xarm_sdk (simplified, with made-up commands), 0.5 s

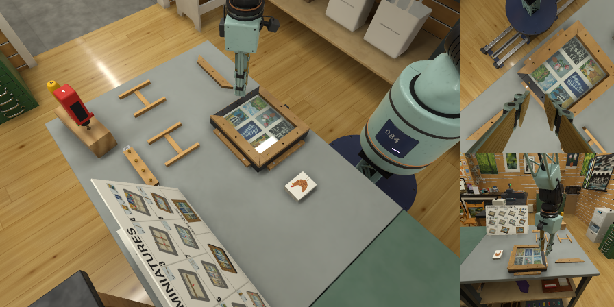R 542 -400 924, 1 2 -100, 74 67 2, 37. Base. Camera 972 73 1583, -32 -39 -86, -78 62 1
arm.set_servo_cartesian([542.2, -400.5, 923.7, 178.8, -0.8, 132.2])
arm.set_gripper_position(181)
base.move(0.0, 0.0, 0.0)

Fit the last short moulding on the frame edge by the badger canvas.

arm.set_servo_cartesian([530.8, -540.2, 921.2, 179.7, 0.1, 101.0])
base.move(0.0, 0.1, 0.0)
